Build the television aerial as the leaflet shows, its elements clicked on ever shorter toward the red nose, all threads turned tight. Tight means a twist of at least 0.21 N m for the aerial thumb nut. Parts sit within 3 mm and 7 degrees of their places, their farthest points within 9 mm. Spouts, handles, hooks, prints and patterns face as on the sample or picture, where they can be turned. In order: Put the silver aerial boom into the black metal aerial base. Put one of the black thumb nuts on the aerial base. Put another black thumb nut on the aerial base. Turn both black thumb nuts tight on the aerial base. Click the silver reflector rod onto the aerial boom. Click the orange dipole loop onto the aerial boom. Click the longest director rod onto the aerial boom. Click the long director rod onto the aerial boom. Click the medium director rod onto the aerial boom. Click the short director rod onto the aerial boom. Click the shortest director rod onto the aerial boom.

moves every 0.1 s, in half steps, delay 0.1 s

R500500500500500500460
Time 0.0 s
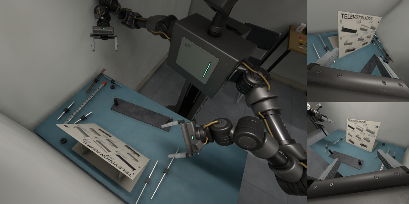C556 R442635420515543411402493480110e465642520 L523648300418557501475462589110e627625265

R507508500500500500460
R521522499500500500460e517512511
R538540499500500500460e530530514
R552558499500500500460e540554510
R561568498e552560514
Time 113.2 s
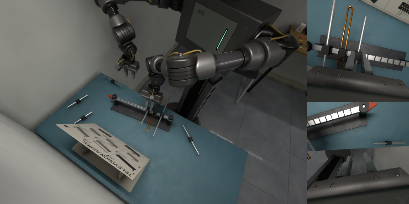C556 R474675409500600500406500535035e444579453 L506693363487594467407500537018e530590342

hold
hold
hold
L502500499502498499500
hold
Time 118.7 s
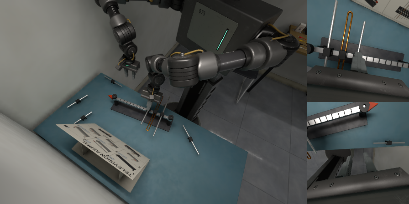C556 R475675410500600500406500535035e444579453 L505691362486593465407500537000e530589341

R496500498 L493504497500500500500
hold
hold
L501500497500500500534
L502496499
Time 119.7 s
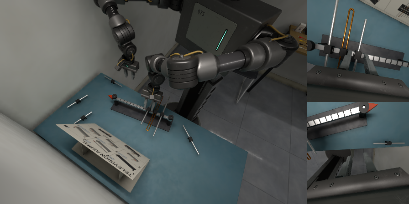C556 R475675410500600500406500535035e444578453 L506691363488594468406500535034e530589340

L499516498
L500516500
L500514500
hold
hold
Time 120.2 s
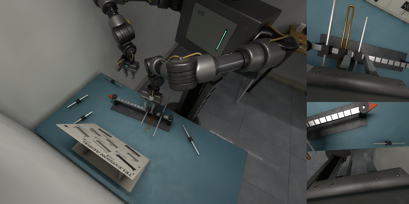C556 R475675410500600500406500535035e444578453 L506694363488594468406500535034e530591340

hold
L501500502500500500466
L501498502
hold
hold
L500498500
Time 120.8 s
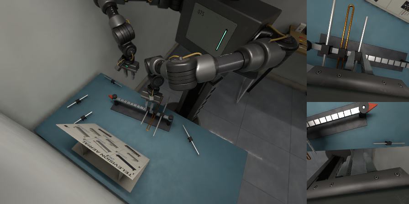C556 R475675409500600500406500535035e444578453 L506693363488594468406500535018e530591340

L500496500
hold
hold
L500500500
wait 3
L500500500500500500516
hold
hold
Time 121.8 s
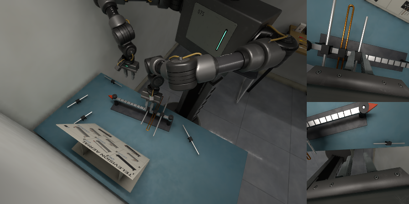C556 R475675409500600500406500535035e444578453 L506693363488594468406500535022e530591340

hold
L503490498
L506466491
L514440477
Re502500499 L524422456e512414459
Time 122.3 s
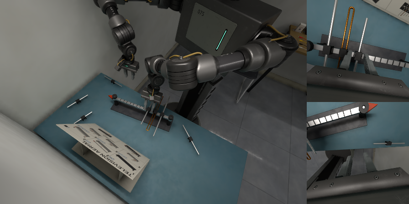C556 R474675410500600500406500535035e444578453 L507689362488594468406500535034e531587337

R507496493 L535418437e523400447
R525490479498498501500 L541422423
R549486461494494502500 L545430416500500500500
R571486440491486504500 L546434410e555418426
R585492425488482503500 L548440409e558414436
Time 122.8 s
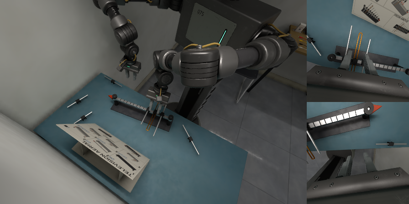C556 R481673404499600498406500533035e446578444 L515670345487594468407499536034e540565321

R592496421486480504500 L548440409e570422431
R591498424483482504500 L548440412e579438427
R591500424483480504500 L548440412
R591500424484480501500 L548438412e598458424
R593498423484480501500 L548438409
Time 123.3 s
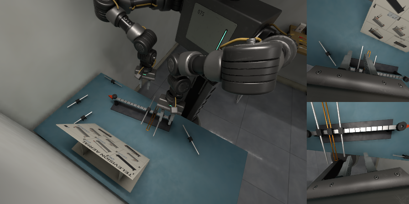C556 R501672387497599486402500518035e454580423 L526656324487594468407499536034e556551306

R593498423484482501500 L547442415
R593498423484482501500e564510418 L540450426
R593498423483480499500e566508429 L529462445
R591498424483480499500 L515480471
R590500425483480499500
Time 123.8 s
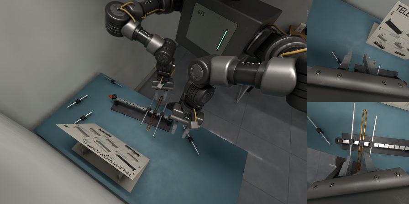C556 R524672367500596473400500501035e470583401 L536643305487594468407499536034e580543292

R591498424483480499500
R591498424482480498500
R594498424483482496500
R594504424483482496500
R591514427483480496500
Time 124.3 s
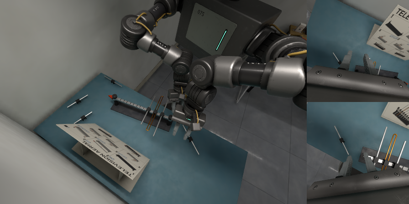C556 R549672345507591459401500483035e490589386 L537642304488594468406500535034e581543291

R585534433483480496500
R572558441484480494500e537582498
R558580453484482494500e520622520
R540598467485484495500e510628534
R526600478488486496500e509616539
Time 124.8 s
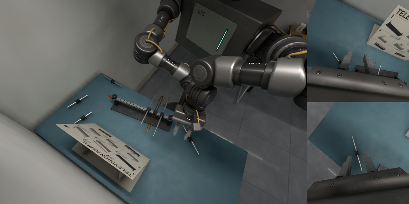C556 R567682331517585450405500468035e498605385 L537642303487594468406500535034e581543291

R516580487e509584532 L498498501
R508554495e509552521
R503526498
hold
R498502501
